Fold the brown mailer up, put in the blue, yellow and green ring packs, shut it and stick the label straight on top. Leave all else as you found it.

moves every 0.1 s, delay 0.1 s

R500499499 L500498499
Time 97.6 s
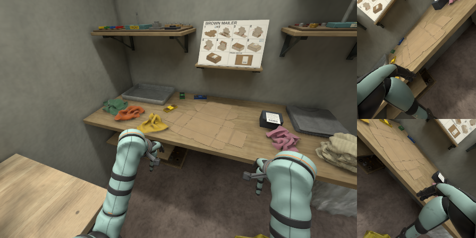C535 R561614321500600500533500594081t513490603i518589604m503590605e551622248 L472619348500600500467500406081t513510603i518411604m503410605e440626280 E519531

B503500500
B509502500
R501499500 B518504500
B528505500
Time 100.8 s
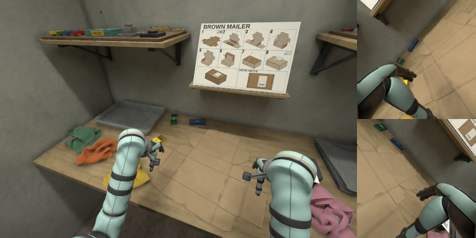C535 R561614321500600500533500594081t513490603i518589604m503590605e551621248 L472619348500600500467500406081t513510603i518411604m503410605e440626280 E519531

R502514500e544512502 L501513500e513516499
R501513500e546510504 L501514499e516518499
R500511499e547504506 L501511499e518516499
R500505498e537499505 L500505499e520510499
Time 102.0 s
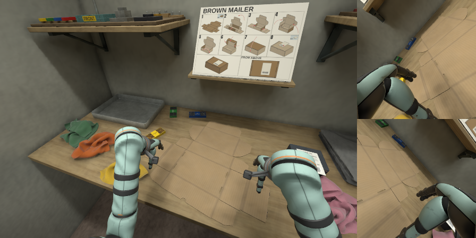C537 R559612319500600500532500595081t513490603i518589604m503590605e577617247 L469618344500600500468500405081t513510603i518411604m503410605e450626274 E519532

E449568
E451566
E467544
hold
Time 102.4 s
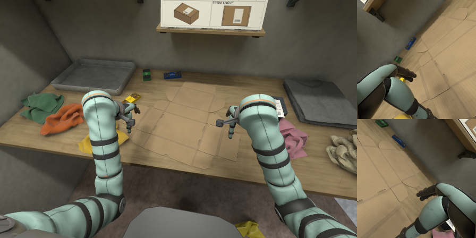C552 R540607332500600500513500599081t513490603i518589604m503590605e572612265 L447612340500600500487500401081t513510603i518411604m503410605e442621267 E508547

hold
hold
hold
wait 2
R502503510505495501500t500503501i500497501m500497500 L502503520505507498500t500497501i500503501m500503500e468497506
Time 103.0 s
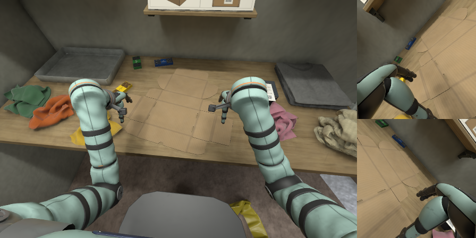C555 R537607334500600500510500600081t513490603i518589604m503590605e571611269 L443612339500600500490500400081t513510603i518411604m503410605e441620266 E506549

R504507521509490501500t500509501i500491501m500491500 L505507540509513496500t500492501i500509501m500509500e442492511
R506510526511489501500t500512501i500489501m500488500 L505509546510515495500t500488501i500511501m500512500e452489514
R506511527512489502500t500512500i500488500m500488500 L503510547511515495500t500488500i500512500m500512500e474489515
R506513526512488502500t500504500i500499500m500499500 L504509547512515495500t500489500i500511500m500512500e487489517
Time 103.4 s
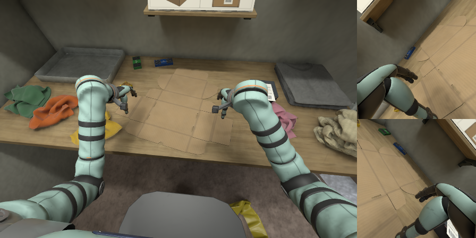C555 R538610342499599510498490599072t513497605i518581606m503582605e582608268 L445615353505600509475510404072t513503605i518419606m503418605e425617270 E506549

R507515526512488501500t500508500i500495500m500497500 L505508546512516495500t500489500i500511500m500512500e493487520
R507516526513488502500t500503500i500498500m500498500 L505508547512516495500t500487500i500512500m500512500e497485524
R506516526513489502500t500504500m500495500 L504508547512515495500t500498500i500501500m500502500e500482528
R506516525512490502500i500497500m500495500 L504509547512514495500t500491499i500504499m500502499e504478531
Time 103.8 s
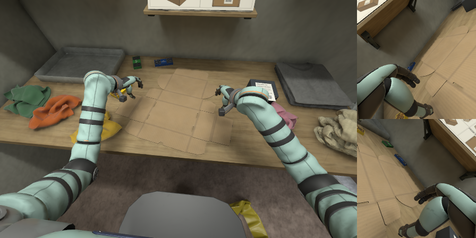C555 R540616355493596526481473594057t513506605i518575606m503577605e590605266 L448619375515596522454526415045t513490605i518432606m503432605e421611279 E506549

R505517522511491503500t500511500i500494500 L503511543511513495500t500500499i500503500m500502500e508474532
R505522514508494502500t500501500i500499500m500498500 L502520529508509497500t500496500i500505500m500505500
R503525506504497501500t500507500i500496500m500497500 L501525514505504498500t500497500i500504500
R501516501t500495500i500502500m500499500 L501517504t500495500m500501500
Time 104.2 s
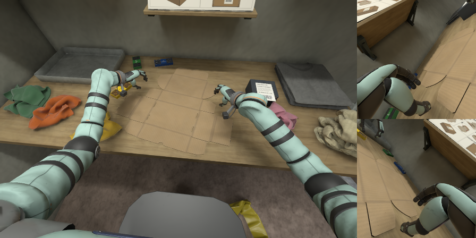C555 R542625364487591539471459586047t513512605i518570606m503572605e593604265 L449626393527591530442540429037t513486604i518437605m503435605e423601292 E506549

R500504499m500501500 L500504500501500500500t501484497i500510498m500504499
Rm500501500 L500499499t500499500i500501500m500501500
Lt500492498i500506499m500505499
Lt499507502i500495501m500500501
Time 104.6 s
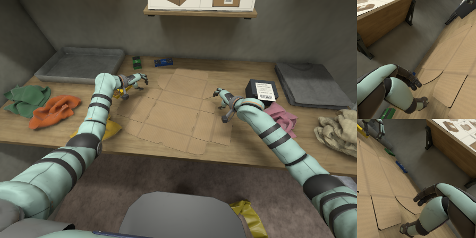C555 R542630365486591540470458586052t513508605i518572606m503572605e592605264 L450631394528591532441542431022t513475603i518444604m504439605e425600293 E506549

hold
L500497498
R499497498 L500496498t500503500m500499500
hold
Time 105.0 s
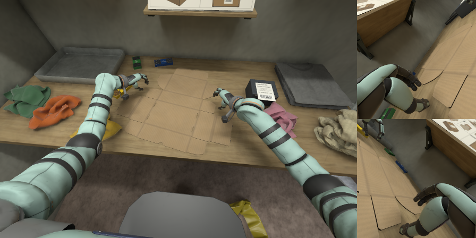C555 R542630365486591540470458586052t513507605i518572606m503572605e592605264 L450631394528591532441542431029t512481605i518439605m503439606e425600293 E506549

R500498499
hold
hold
R500507499 L500507499
R500516499 L500516498
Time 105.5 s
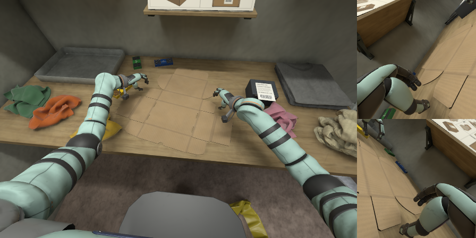C555 R542630365486591540470458586052t513507605i518572606m503572605e592605264 L450631394528591532441542431031t512482604i518439605m503439605e425600293 E506549

R500516499 L500515498
R500511498 L501510498
R496505497 L502505495
R493501495 L504501492
